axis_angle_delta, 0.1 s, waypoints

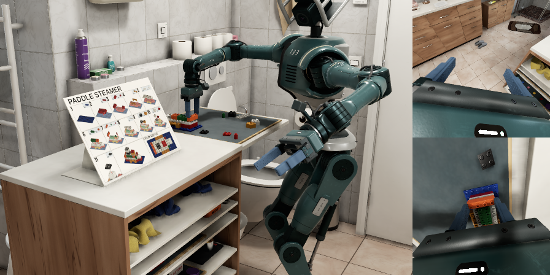R 499 -215 955, 0 0 -100, 58 82 -1, 56. L 356 837 1098, 82 33 -47, 23 -94 -25, 110. Base. Camera 570 1891 1506, -6 -95 -30, -100 6 0

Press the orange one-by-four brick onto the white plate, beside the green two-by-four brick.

right position: 0.1 0.0 -0.3; rotation: 0.02 -0.92 -0.39 0.7; gripper: 4.6
left position: 0.0 0.0 0.0; rotation: 0.13 -0.90 0.42 0.2
base: 0.0 0.0 0.0
